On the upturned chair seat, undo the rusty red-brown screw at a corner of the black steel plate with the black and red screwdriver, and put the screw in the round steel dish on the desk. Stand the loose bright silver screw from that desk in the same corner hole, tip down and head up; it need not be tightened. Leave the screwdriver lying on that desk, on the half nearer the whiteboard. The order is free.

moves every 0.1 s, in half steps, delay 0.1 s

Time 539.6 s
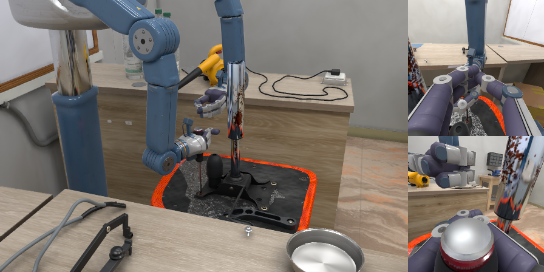C525 R508632542568499574573489433000t500501638i512468563m488468563e465552505 L497616545451512414413500550000t500505645i512497646m488497646e509529606

Rm500549462
Rm500548462
Rm500551462
Rm500550462
Rm500549462
Rm500547460
Rm500550462
Rm500549462
Rm500548462
Rm500551462
Rm500550462
Rm500549462
Rm500547460
Rm500550462
Rm500549462
Rm500548462
Rm500551462
Rm500550462
Rm500549462
Rm500547460
Rm500550462
Rm500549462
Rm500548462
Rm500551462
Rm500550462
Rm500549462
Rm500547460
Rm500550462
Rm500549462
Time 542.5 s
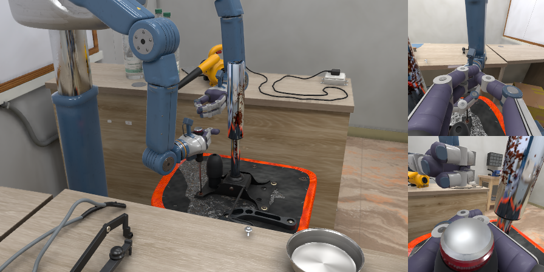C525 R508632542568499574573489433000t500501638i512468563m488468562e465552505 L497616545451512414413500550000t500505645i512497646m488497646e509529606

Rm500548462
Rm500551462
Rm500550462
Rm500549462
R461520517m500547460
R457522519m500550462
R455522520508486498500m500549462
R453522519510486500500m500548462
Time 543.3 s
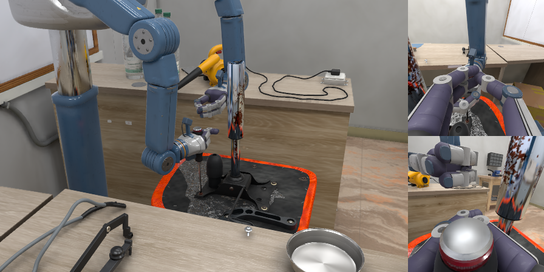C525 R507633542567500574574488433000t500501638i512468563m488468562e465552505 L497616545451512414413500550000t500505645i512497646m488497646e509529606

R456520518m500551462
Rm500550462
Rm500549462
Rm500547460
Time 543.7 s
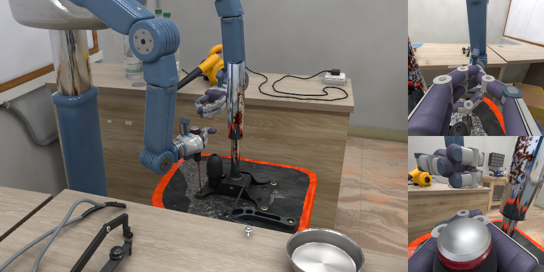C525 R505633543567499575574487434000t500502638i512468563m488468562e465552505 L497616545451512414413500550000t500505645i512497646m488497646e509529606

Rm500550462
Rm500549462 L499500494
Rm500548462 L497500491
Rm500550462 L495500487
L492502480
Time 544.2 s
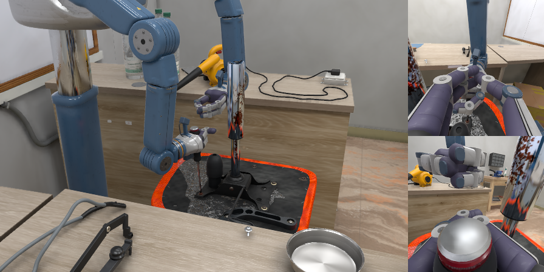C525 R505633543566499575574487434000t500501638i512468563m488468562e465552505 L497616544451512414413500550000t500505645i512497646m488497646e508529605

Rm500549462 L491502474
Rm500547460 L489502470
Rm500550462 L487502469500500500500
Rm500549462 L487502469
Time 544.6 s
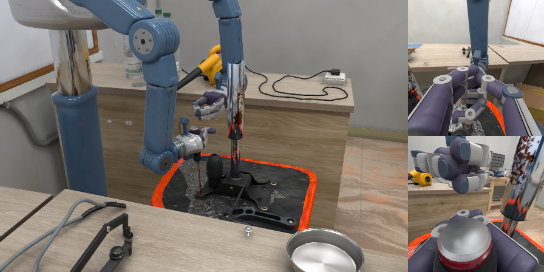C525 R505633543566499575574487434000t500501638i512468563m488468562e465552505 L495617539451512414413500550000t500505645i512497646m488497646e506530602

Rm500548462 L488502472
Rm500551462 L488502475
Rm500550462 L493502483
Rm500549462 L495500487
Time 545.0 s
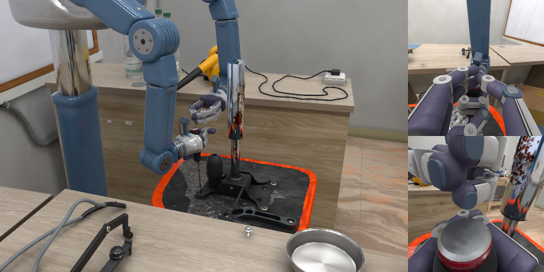C525 R505633543566499575574487434000t500501638i512468563m488468562e465552505 L493618534451512414413500550000t500505645i512497646m488497646e504531599

Rm500547460
Rm500550462
Rm500549462
Rm500548462
Rm500551462
Rm500550462
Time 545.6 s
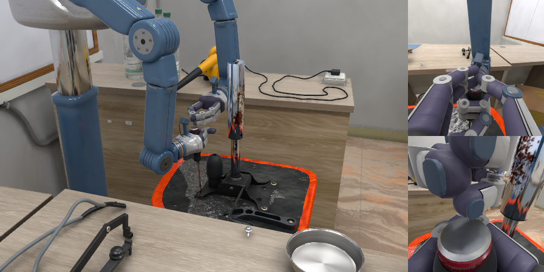C525 R505633543566499575574487434000t500501638i512468563m488468562e465552505 L492618533451512414413500550000t500505645i512497646m488497646e503531599

Rm500549462 L499500497
Rm500547460 L502500494
Rm500550462
Rm500549462 L501500496
Rm500548462
Rm500551462
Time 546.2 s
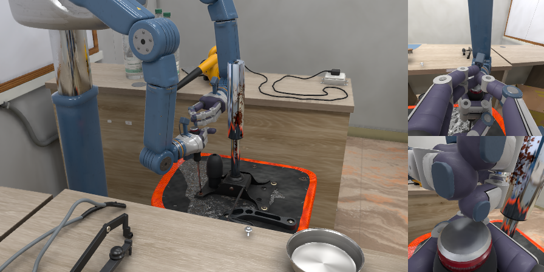C525 R505633543566499575574487434000t500502638i512468563m488468562e465552505 L493618533451512414413500550000t500505645i512497646m488497646e503532599

Rm500550462
Rm500549462 L495500497
Rm500547460 L490500498
Rm500550462 L488500496
Rm500549462 L493502495
Rm500548462 L498504496
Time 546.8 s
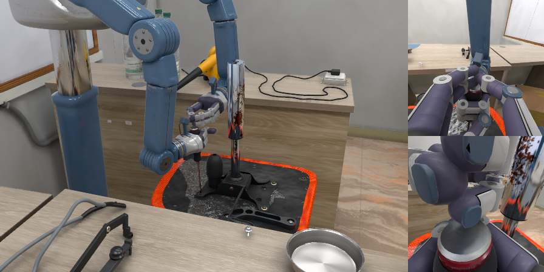C525 R505633543566499575574487434000t500501638i512468563m488468562e465552505 L491618533451513414413500550000t500505645i512497646m488497646e503532599

Rm500551462 L499506497
Rm500550462 L498506499
Rm500549462 L498506499
Rm500547460 L498508499
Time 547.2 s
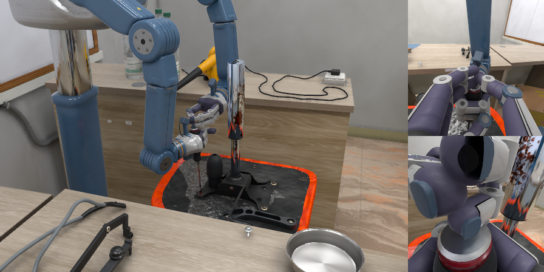C525 R505633543566499575574487434000t500501638i512468563m488468562e465552505 L491619533451512414413500550000t500505645i512497646m488497646e503533599

R501498498500500500500m500550462 L498498499
Rm500549462 L499498497
R499498497m500548462 Lm500501500
Rm500551462
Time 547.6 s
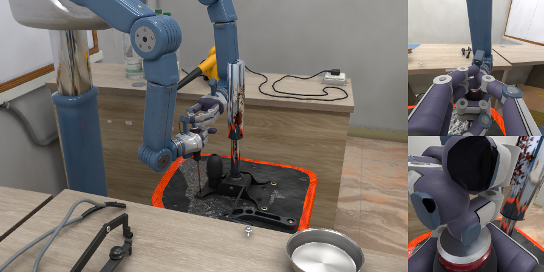C525 R506633543569500573572487432000t500502638i512468563m488468562e465551505 L492619532451512414413500550000t500506645i512497646m488498645e503533599

Rm500550462
Rm500549462
Rm500547460
Rm500550462
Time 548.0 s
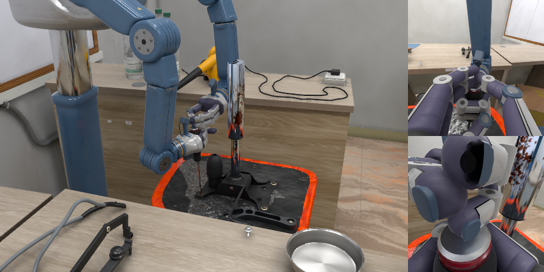C525 R505632543568499574573487433000t500502638i512468563m488468562e465552505 L491619532451512414413500550000t500506645i512497646m488498646e503533599

Rm500549462 Li500501499
Rm500548462 L494502501
Rm500551462
Rm500550462 L496502499
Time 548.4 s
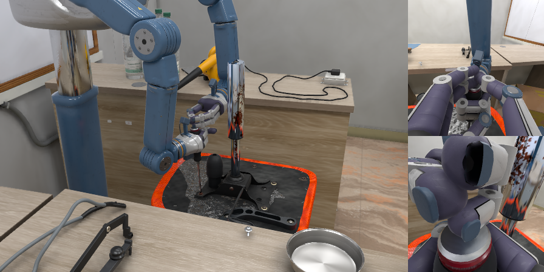C525 R505632543567499574573488433000t500502638i512468563m488468562e465552505 L491619532451512414413500550000t500506645i512497646m488498646e503533599

Rm500549462
Rm500547460
Rm500550462
Rm500549462
Rm500548462
Rm500551462
Rm500550462 L494500501
Rm500549462
Rm500547460
Rm500550462 L496500499
Rm500549462
Rm500548462
Rm500551462
R499500497500502500500m500550462
R505500493500512500500m500549462 L496498499
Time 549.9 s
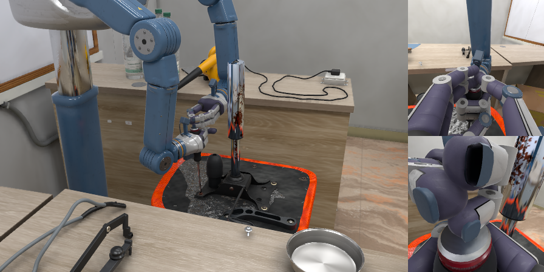C525 R505632543568499574573488433000t500502638i512468563m488468562e465552505 L491619532451512414413500550000t500506645i512497646m488498646e503533599

R507498490500520500500m500547460
R508498488500524500500m500550462
R506498487501524498500m500549462
R506498487500524500500m500548462
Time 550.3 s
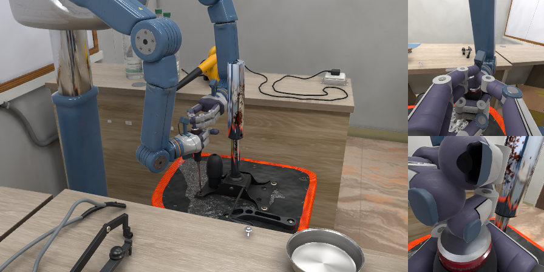C525 R508632541578499562562489422000t500502638i512468563m488468562e466552507 L492619532451512414413500550000t500505645i512497646m488497646e503533599

R505498486502526501500m500551462
R506498485502526501500m500550462
R504498488500520500500m500549462
Rm500547460
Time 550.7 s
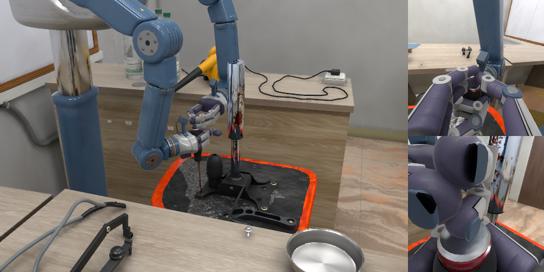C525 R509632537588498547547491412000t500502638i512468563m488468562e466553509 L492619532451512414413500550000t500505645i512497646m488496647e503533599

R498500499498504499500m500550462
Rm500549462
Rm500548462
R501498496498508499500m500550462
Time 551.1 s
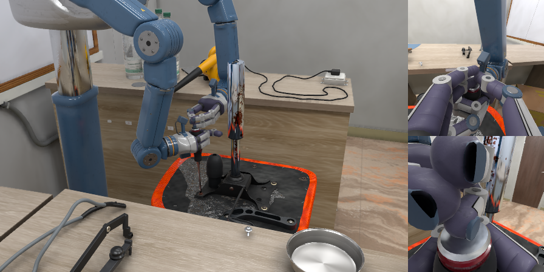C525 R509632537589498545545491411000t500502638i512468563m488468562e466553509 L492619532451512414413500550000t500505645i512497646m488496647e503533599

R502498490500518500500
R502498487500528500500m500549462
R501498484497532501500m500547460 L492500502
R500498483497532501500m500550462
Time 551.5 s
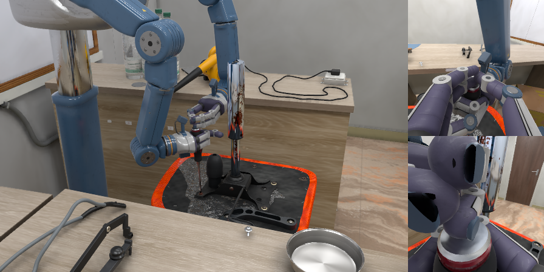C525 R510632535594498533533492406000t500502638i512468563m488468562e468554513 L492619532451512414413500550000t500505645i512497646m488496647e503533599

R500500483500532500500m500549462
R499500487500524500500m500548462 L493498503
R497500493499514502500m500550462
L494500501
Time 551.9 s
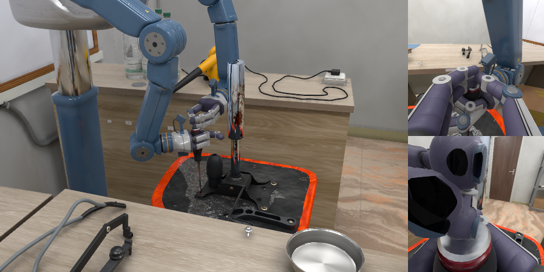C525 R511632531599498515515492401000t500502638i512468563m488468562e469555517 L491619532451512414413500550000t500505645i512497646m488496647e503533599

Rm500549462
Rm500547460
R497500501497500501500m500550462
Rm500549462 L493502500
Rm500548462 L492504502
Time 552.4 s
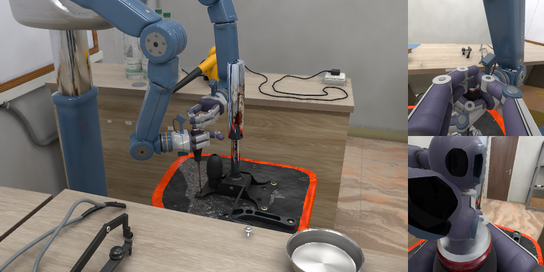C525 R511632531599498514514492401000t500502638i512468563m488468562e469555517 L491619532451512414413500550000t500505645i512497646m488496647e503533599

Rm500550462 L492504502
L492504502
Rm500549462
Rm500547460
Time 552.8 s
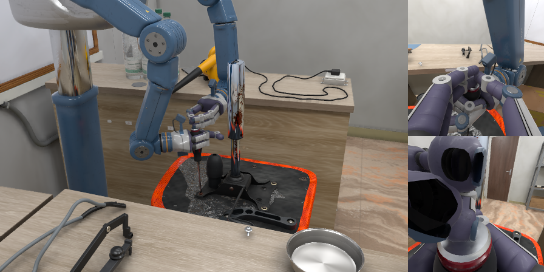C525 R511632531599498514514492401000t500502638i512468563m488468562e469555517 L491619532451512414413501550000t500505645i512497646m488496647e503533599

Rm500550462
Rm500549462
Rm500548462 L493506500
Rm500550462 L492508502
L492510502
Rm500549462
Rm500547460
Rm500550462
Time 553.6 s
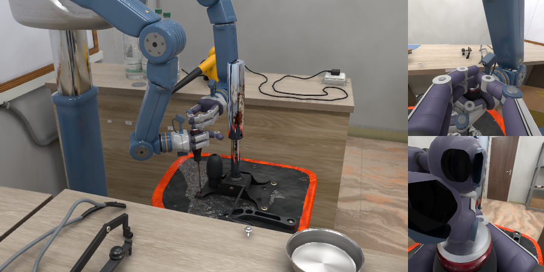C525 R510632531599497514514492401000t500502638i512468563m488468562e469556517 L491620532451511414413501550000t500505645i512497646m488496647e502534599

Rm500549462
Rm500548462
Rm500550462
R501502503499494502500 L492512502
R500502510499482502500m500549462
R500504514497472501500m500547460 L493512500
R499504516497466501500m500550462
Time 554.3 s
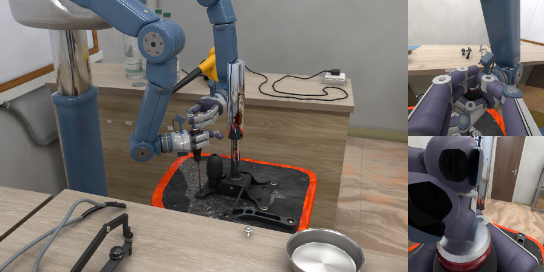C525 R510632533597497525524492403000t500502638i512468563m488468562e468555514 L491620533451511414413501549000t500505645i512497646m488495647e503534599

R498506513498472503500m500549462
R500506507499484502500m500548462
Rm500550462
hold
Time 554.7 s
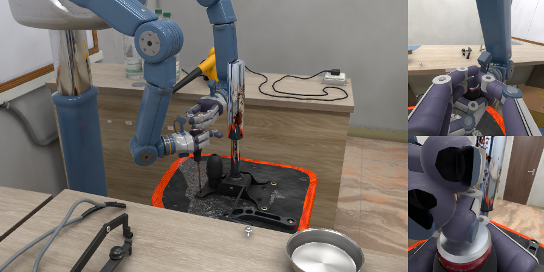C525 R510632535594499535535491407000t500502638i512468563m488468562e467554512 L491620533451511413413501549000t500505645i512497646m488495647e503534599

Rm500549462 L493512500503502502500
Rm500547460
Rm500550462
R499504504500488500500m500549462
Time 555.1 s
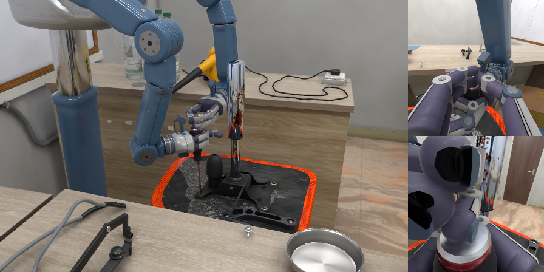C525 R510632535594499535535491407000t500502638i512468563m488468562e467554512 L491620533451511414413501550000t500505645i512497646m488495647e503534599

R496506512498474499500m500548462
R493508517498462499500m500550462 L494512498
R490508518500458500500
R493508514500466500500m500549462
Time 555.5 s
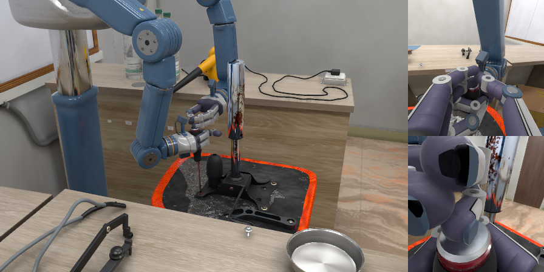C525 R509632538587499550549490414000t500502638i512468563m488468562e466553509 L491620533451511414413501550000t500505645i512497646m488495647e503534599

R495508507501480498500m500547460
R498508503501488498500m500550462
Rm500549462
Rm500548462
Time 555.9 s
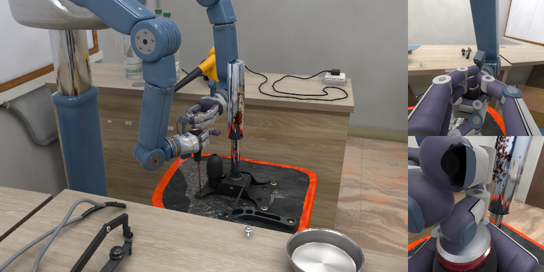C525 R508633540582499558557490419000t500502638i512468563m488468562e466552507 L491620533451511414413501550000t500505645i512497646m488495647e503534599

Rm500550462 L494514498
hold
Rm500549462 L496516499
Rm500547460
Rm500550462
Rm500549462
Rm500548462
Rm500550462
hold
R497508501501490498500m500549462 L494518498
